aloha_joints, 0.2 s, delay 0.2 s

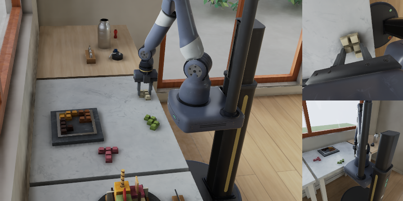R joints 34 27 129 0 24 -121, 269 -139 844, 0 -1 -100, -100 4 0, 45. Torso joints 493. Base. Camera 699 1519 1836, -23 -82 -52, -97 23 6
[0.587, 0.474, 2.246, -0.006, 0.415, -2.112, 0.41, 0.493, 0.000, 0.000, 0.000]

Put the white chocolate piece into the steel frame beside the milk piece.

[0.566, 0.369, 2.232, -0.006, 0.535, -2.092, 0.37, 0.493, 0.000, 0.000, 0.000]
